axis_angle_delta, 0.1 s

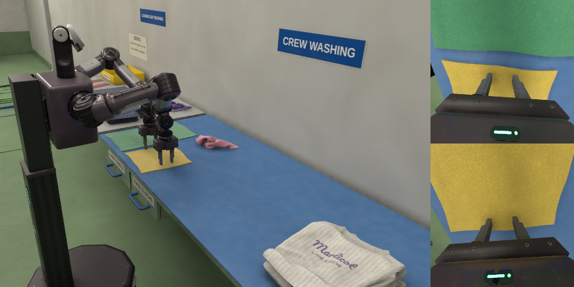R 436 -124 847, 0 0 -100, 100 -8 0, 45. L 452 85 846, -1 0 -100, 100 -8 -1, 45. Base. Camera -291 -1575 1629, 53 75 -39, 82 -57 2

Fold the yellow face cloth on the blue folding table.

right position: -0.1 0.0 -1.0; rotation: 0.57 -0.78 0.25 0.2
left position: 0.0 0.0 -0.9; rotation: -0.48 -0.83 0.29 0.2
base: 0.0 0.0 0.0
